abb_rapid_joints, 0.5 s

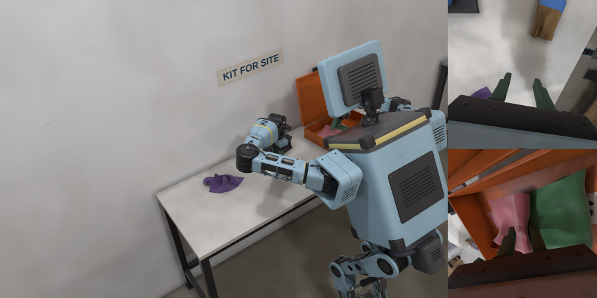R joints 100 43 -73 58 -73 83 -172, 618 -313 41, -2 50 -86, 4 -86 -50, 28. L joints 128 44 -95 109 -83 90 -25, 482 199 148, 1 1 -100, -100 0 -1, 45. Torso joints 400. Base. Camera -703 1016 1213, 75 -34 -56, -48 -87 -13
T_ROB_R: MoveAbsJ [99.8,43.3,-72.8,58.1,-73.4,82.7,-172.4], vmax, fine, tool0;
T_ROB_R: g_MoveTo 27.7;
T_ROB_L: MoveAbsJ [127.7,43.9,-95.3,108.9,-83.0,89.8,-25.3], vmax, fine, tool0;
T_ROB_L: g_MoveTo 45.0;
Set_torso [399.8];
Set_base [0.0,0.0,0.0];

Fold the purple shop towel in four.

T_ROB_R: MoveAbsJ [102.5,44.3,-72.3,58.8,-73.4,85.9,-171.0], vmax, fine, tool0;
T_ROB_R: g_MoveTo 33.7;
Set_base [0.0,0.1,0.0];
